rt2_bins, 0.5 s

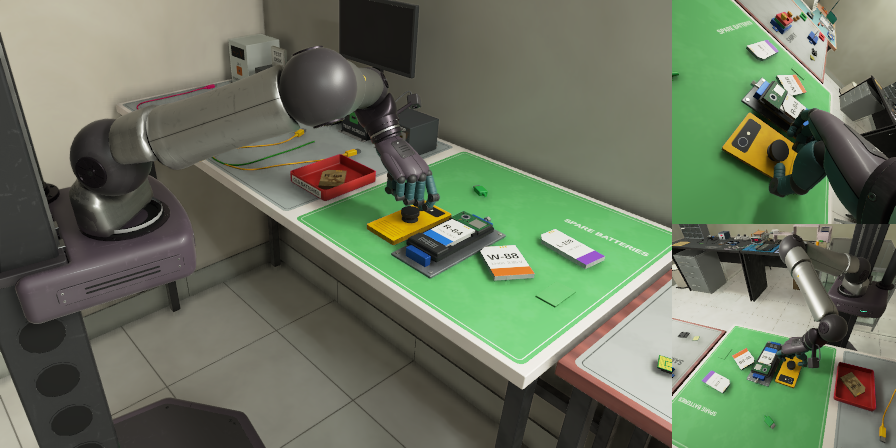R 558 -104 37, -1 0 -100, 14 -99 0, 29, tips 16 17 107, 16 77 108, 6 44 74, -10 40 66, -22 39 59. Camera -61 -857 572, 44 74 -51, 85 -52 0

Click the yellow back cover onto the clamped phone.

0 128 124 115 128 126 123 179 128 128 128 128 128 128 128 128 128 128 128 128 128 128 128
